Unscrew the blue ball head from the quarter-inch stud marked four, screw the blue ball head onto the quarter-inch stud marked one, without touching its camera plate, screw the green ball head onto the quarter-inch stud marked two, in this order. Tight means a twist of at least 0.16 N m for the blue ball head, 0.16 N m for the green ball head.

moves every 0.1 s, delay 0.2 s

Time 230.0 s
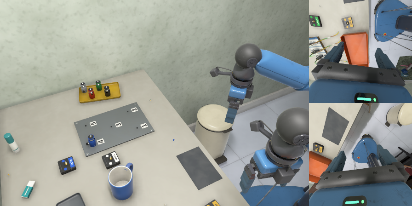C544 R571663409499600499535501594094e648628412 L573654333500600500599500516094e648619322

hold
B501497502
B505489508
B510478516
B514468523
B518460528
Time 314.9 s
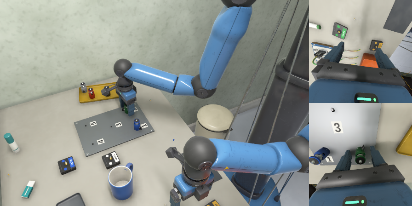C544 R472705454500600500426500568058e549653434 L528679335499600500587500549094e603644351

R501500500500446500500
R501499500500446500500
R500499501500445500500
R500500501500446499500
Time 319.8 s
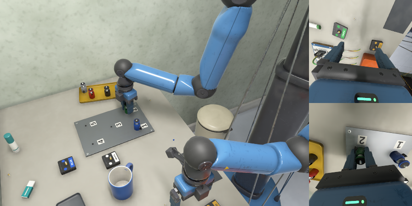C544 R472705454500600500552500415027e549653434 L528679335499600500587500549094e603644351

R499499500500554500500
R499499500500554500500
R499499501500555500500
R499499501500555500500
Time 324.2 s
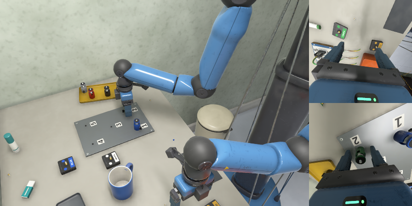C544 R472705454500600500542500409058e549653435 L528679335499600500587500549094e603644351

R500499500500490500500
hold
R500500500500501500460
R500500500500501500460
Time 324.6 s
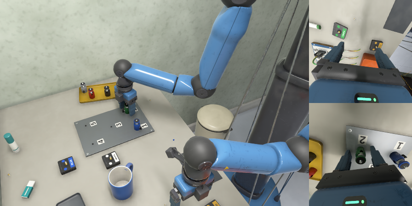C544 R472705454500600500572500430058e549653435 L528679335499600500587500549094e603644351

R500500500500500500460
hold
R501499501500500500460
R501499501500500500464
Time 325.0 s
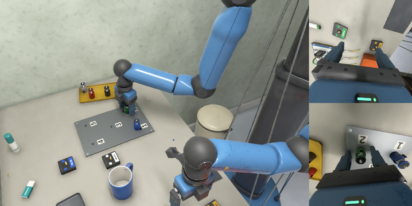C544 R472706454500600500571500430043e549653435 L528679335499600500587500549094e603644351

hold
hold
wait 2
R500499501500521500504
R500499501500543500500
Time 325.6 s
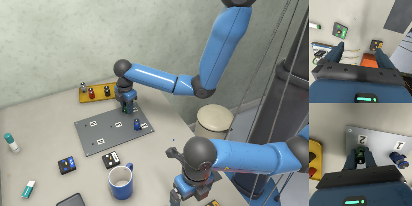C544 R472706454500600500572500430027e549653434 L528679335500600500587500549094e603644351

R500499501500549500500
R500499501500550500500
R500499501500550500500
R500499501500550500500
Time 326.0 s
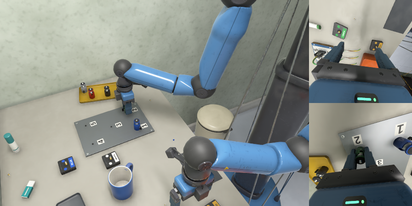C544 R472706454500600500520500402027e549653435 L528679335500600500587500549094e603644351

R500500500500550500500
R500500500500551500500
R500500500500551500500
R500500500500547500504
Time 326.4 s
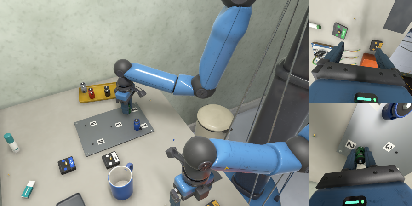C544 R472706454500600500447500415028e549653435 L528679335499600500587500549094e603644351

R500500500500530500500
hold
hold
hold
